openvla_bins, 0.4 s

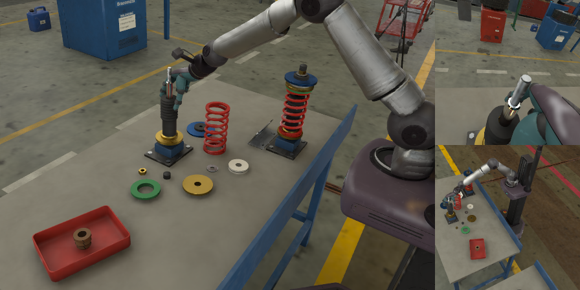R -152 -145 1218, -39 85 35, -48 -51 71, 81, tips 15 -1 125, 24 95 126, 6 95 126, -10 40 65, -22 39 60. Base. Camera 1502, 7 -83 -55

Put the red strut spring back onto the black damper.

172 125 139 127 140 135 255 128 128 128 129 129 127 128 128 128 128 128 129 128 128 128 128 128 128
